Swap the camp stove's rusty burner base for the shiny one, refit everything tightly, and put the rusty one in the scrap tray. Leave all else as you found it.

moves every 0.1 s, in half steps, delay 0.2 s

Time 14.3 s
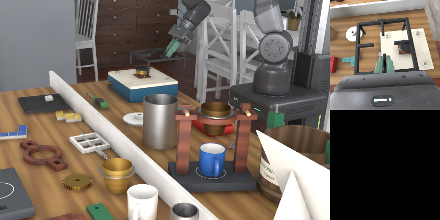C520 R502613712446579471452500588008e580489702

R578504406
R570518417
R557536431
R534552459
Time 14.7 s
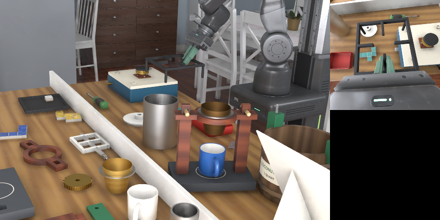C520 R519615691446579471452500588008e595486695

R511562486
R498570500
R496572501
R495566503498500502500
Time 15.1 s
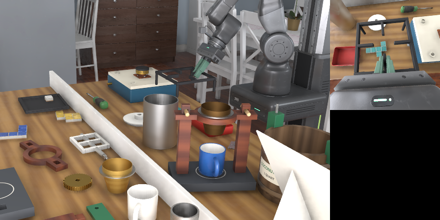C520 R528626681447579471452500588008e583488696

R497558504
R499548504
R500536502
R500518502
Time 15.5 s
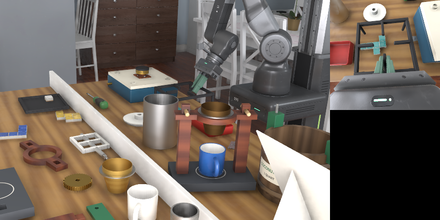C520 R527641681447580470452501588008e552501709

hold
hold
R502498498
hold
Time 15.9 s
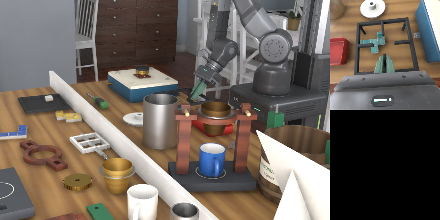C520 R527646682447579470452501588008e542508716

R502500498500500502528
hold
hold
hold
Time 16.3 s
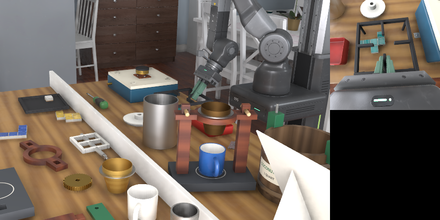C520 R527646682446579470452500588008e542509716

hold
hold
hold
hold
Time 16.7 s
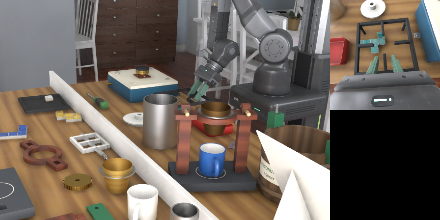C520 R527646682446578470452500588036e541509717

R504476501
R508450503500500500504
R504432511
R494426525500500498510
R467436547
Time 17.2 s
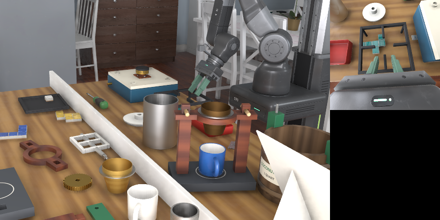C520 R528639682446578470452501588036e551502712

R438456566502500500508
R420474575
R415480578500500500508
R417482579
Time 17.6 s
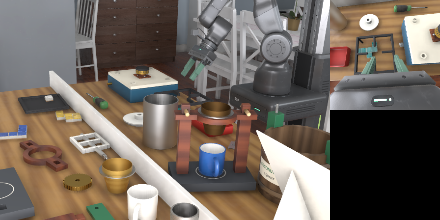C520 R519627694446578469451500587054e574490702

R417484579500500502508
R417484577
R417482577502502502506
R420482573
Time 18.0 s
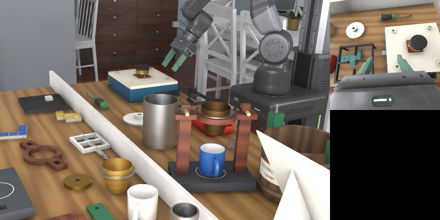C520 R503624708446578469451501587070e569492707

R423486570500500500504
R434504553
R446526531
R462538508
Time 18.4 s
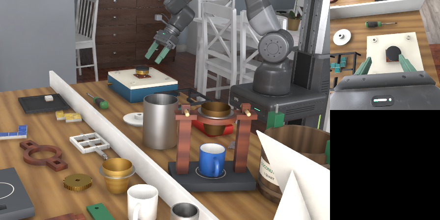C520 R483620726446578468451501587080e561497713

R475540494502500502500
R485538491
R487532492
R493520495
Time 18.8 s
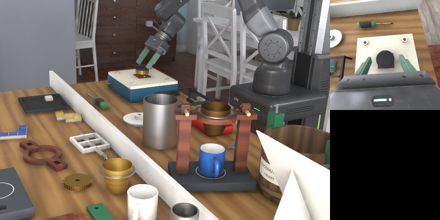C520 R475629728445578469451500587080e551503718

hold
R502500498
R502498498500500500460
R502498498500500500460
R502498498500500500460
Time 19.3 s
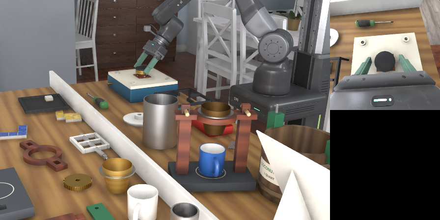C520 R474633727445578469451500587080e547506719

R502500498500500500460
R502500498500500500490
R502500498500500500490
R502500498500500500490
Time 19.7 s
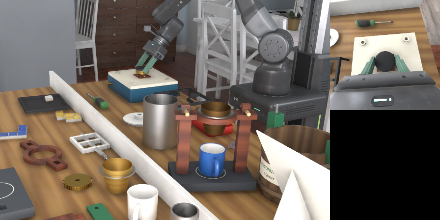C520 R474633727445578469451500587057e547506719

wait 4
R502478498
R497462495
R471462481
R445478464
R431496455
R434510458
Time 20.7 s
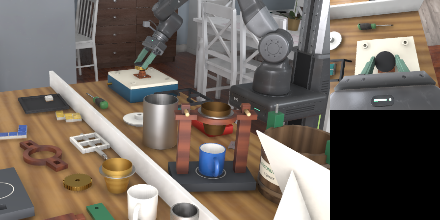C520 R471627726445578469451501587057e549504716

R458528472
R484542487
R499540496
R504528501
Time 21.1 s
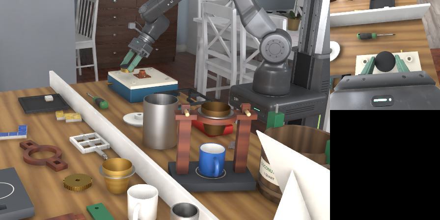C520 R459629718446578469451501587057e541508711

R504512501
hold
hold
R502502498500500500515
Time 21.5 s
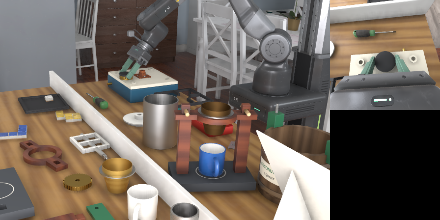C520 R458637717445578469451500587057e537512713

hold
hold
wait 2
R502498500
hold
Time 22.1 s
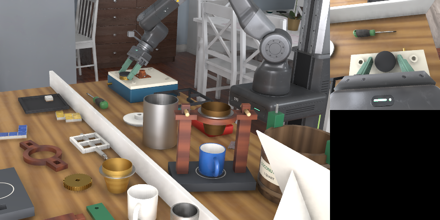C520 R458637717445578469451501587072e536512713

hold
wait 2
R506474501
R506448499500498500500
R502432488506492499500
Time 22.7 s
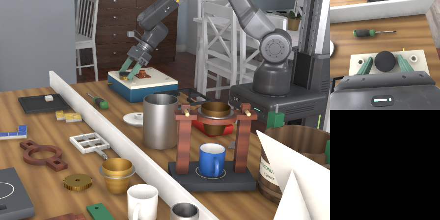C520 R458637717445578469451501587072e537512713

R494432477513484498497
R488458467523468496500
R482492462534452494500
R473514455538444492500
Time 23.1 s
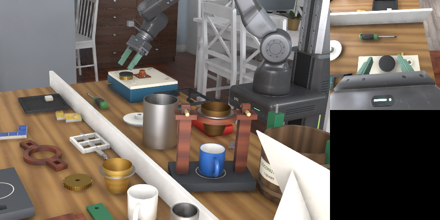C520 R458626716447579469447498585072e544506708

R469518448536442492500
R469518444532440489500
R471518444528438489496
R471520444524438488500
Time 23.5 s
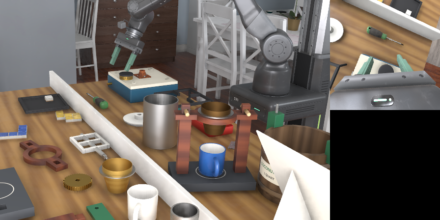C520 R452625706464590473417483553069e538509700

R471518444522438488500
R471518446519436487500
R471516446515436486500
R474514453510444488500
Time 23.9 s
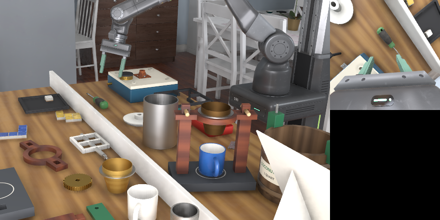C520 R446629695482596479402485512065e528518691

R479512458508452489497
R485508469506462491500
R490506476503472492500
R496502489501486496500
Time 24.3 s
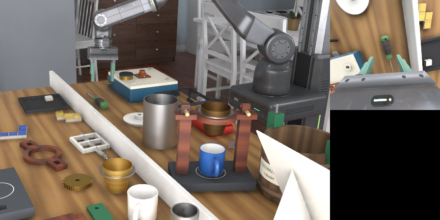C520 R439633684500599485406495467065e519529684

hold
hold
hold
hold
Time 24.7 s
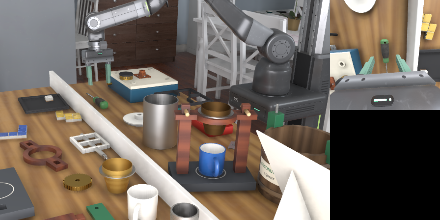C520 R437635680507599488413500451062e516534682

R502518498500500500497
R503540496500500500493
R503558494
R505562495500502502492
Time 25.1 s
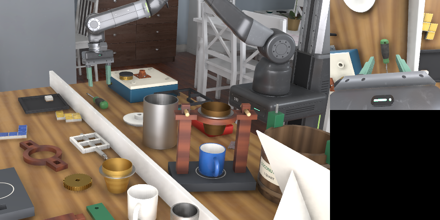C520 R437637680507599488413500451062e515535682

R505556497
R502546498
R502536498
R502530498
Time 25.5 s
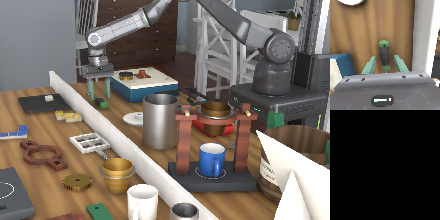C520 R437650679507599487412500452054e512540681

R502514498
R502504498
hold
R502498500500500500460
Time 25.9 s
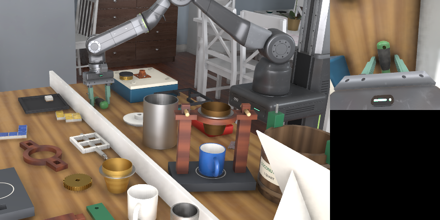C520 R437656679507599487412500452054e510544681

R502498500500500500460
R502498500500500500460
R502498498500500500460
R502498498500500500490
R502496498500500500490
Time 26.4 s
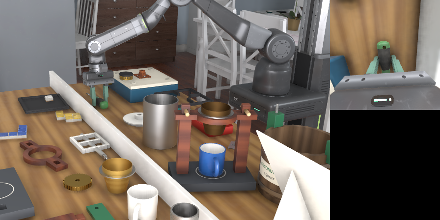C520 R437656679507599487412500452037e510544681

R502496498500500500490
R502498500
R502498500
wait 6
R504496501
hold
hold
hold
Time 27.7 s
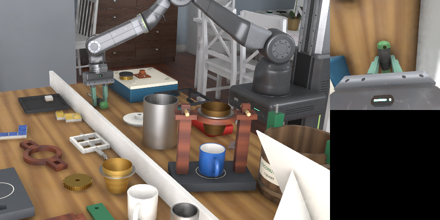C520 R438656679507599487412500452033e510544681

R502472498
R504444501
R509420508
R517410519502496500500
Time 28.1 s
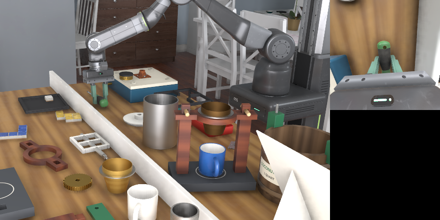C520 R438652679507599487412500452033e511543681

R535412541502480500500
R552424560502466502500
R564438574502460502500
R569450581502456500500
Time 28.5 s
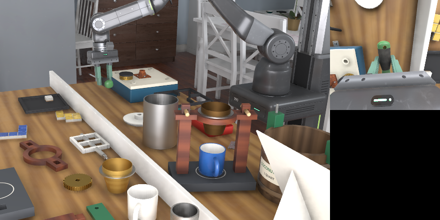C520 R443634686507599489417500444033e518531683

R572464588502456498500
R576474589502456498500
R578484589502454500500
R577490591502454500500
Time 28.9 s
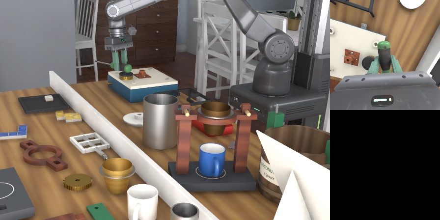C520 R458625704510599492439500420033e528518692

R577494593500454498500
R575496592500454498500
R575498591500454498500
R576500589501456496500
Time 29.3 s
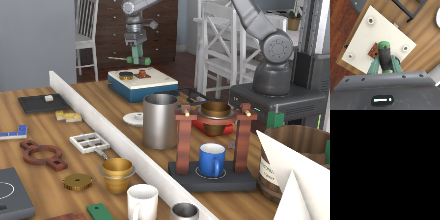C520 R474623724512599496470500405033e537510700

R568514577501460496500
R554534562500468498500
R531550534500482500500
R510556512502494500500
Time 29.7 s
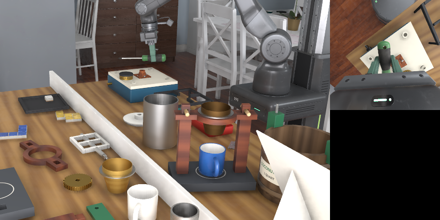C520 R489625742514599500501500400033e542507708

R500548500
R500534498
R502518498
hold
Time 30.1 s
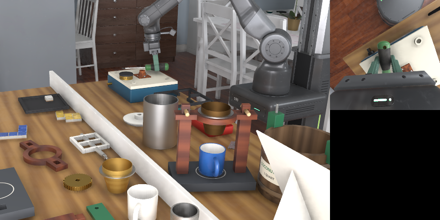C520 R491637745515599501506500400033e538511712

R502498498
hold
R502498498500500500520
hold
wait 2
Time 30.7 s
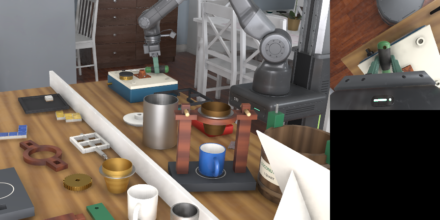C520 R491638745515599501506500400033e537512712

hold
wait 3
R500472500
R502446500
R510430500501508504500
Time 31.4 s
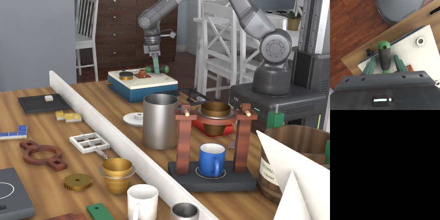C520 R491638745515599501506500400053e537512712

R516430499500518510500
R516450499501534518500
R510476500501550527500
R506492499499558530500
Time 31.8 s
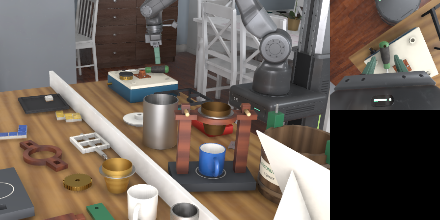C520 R492625745511599501500501400053e546505710

R504494501494560532500
R502494500490560531500
R502494498487558530500
R502496498485556530500
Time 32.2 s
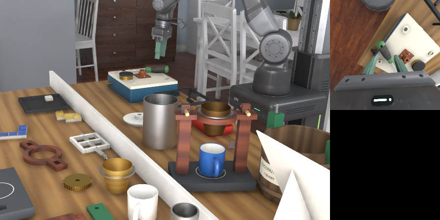C520 R494622745490599499460495408053e556499710

R502496498483556529500
R502496498478556531500
R502494498474554530500
R502494498470552529500
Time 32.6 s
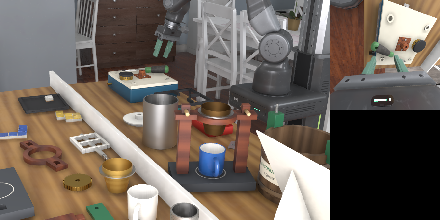C520 R494621745467594498429473435053e563495710

R502494498468550529500
R504496499465548528500
R505496497463546528500
R505494497458546529500
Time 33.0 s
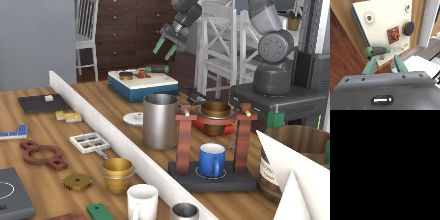C520 R494620745445584496419446475053e567494713

R507494497456544529500
R506492499454540528500
R507492497452536530500
R506492499448534529500
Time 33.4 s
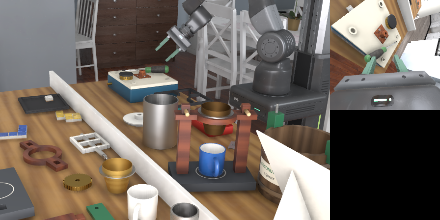C520 R495620745428569496432430521053e570495720

R508492499448532529500
R508492499446528529500
R508492499444526529500
R506492499442522528500
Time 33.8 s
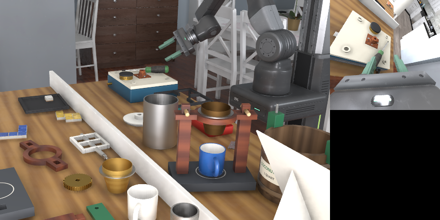C520 R496618745414550494458434562053e570499731

R507492497442518528500
R507494497443516526500
R507496497443512526500
R507498497447508525500
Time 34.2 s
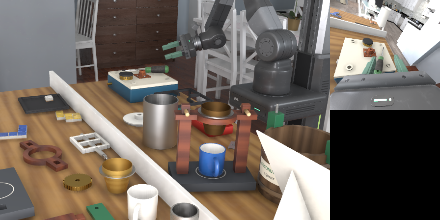C520 R498617745404528493483461590053e566507745

R504502499458506521500
R498516498476502512500
R494528497
R494522497
